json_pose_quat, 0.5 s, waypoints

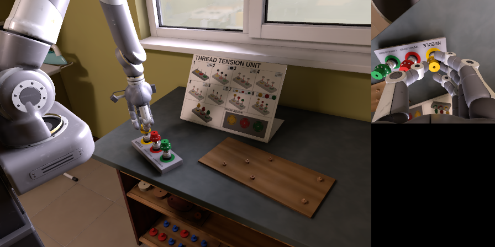R 437 146 863, 0 0 -100, 33 94 0, 22, tips 0 -21 175, 30 10 175, 0 24 179, -30 11 175. Camera -31 -678 1406, 54 66 -51, 74 -67 -9
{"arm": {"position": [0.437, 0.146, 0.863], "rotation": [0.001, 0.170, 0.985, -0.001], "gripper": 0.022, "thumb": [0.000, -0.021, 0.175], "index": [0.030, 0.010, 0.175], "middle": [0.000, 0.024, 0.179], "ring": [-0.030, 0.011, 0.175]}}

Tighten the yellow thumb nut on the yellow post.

{"arm": {"position": [0.436, 0.149, 0.863], "rotation": [0.000, 0.668, 0.745, 0.001], "gripper": 0.008, "thumb": [0.000, -0.007, 0.169], "index": [0.030, 0.010, 0.174], "middle": [0.000, 0.010, 0.174], "ring": [-0.030, 0.011, 0.174]}}
